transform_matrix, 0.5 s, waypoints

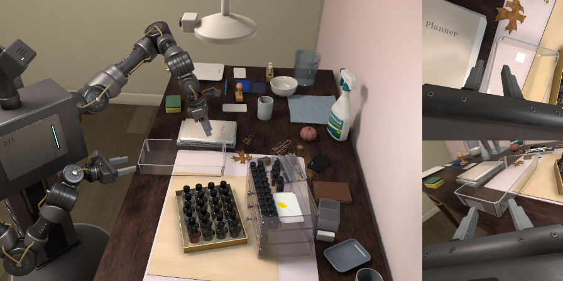R 272 256 75, 16 96 -23, 99 -16 2, 56. L 354 581 103, 33 15 -93, 69 -71 14, 34. Camera 1289 -299 1049, -57 55 -61, 69 72 -1
right matrix: 0.020 0.987 0.158 0.272 0.226 -0.158 0.961 0.256 0.974 0.017 -0.226 0.075; gripper: 0.056
left matrix: 0.642 0.690 0.334 0.354 0.688 -0.711 0.148 0.581 0.339 0.135 -0.931 0.103; gripper: 0.034

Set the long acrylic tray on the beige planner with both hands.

right matrix: 0.019 0.987 0.158 0.280 0.226 -0.158 0.961 0.282 0.974 0.018 -0.226 0.050
left matrix: 0.648 0.684 0.336 0.377 0.682 -0.717 0.145 0.592 0.340 0.135 -0.931 0.059
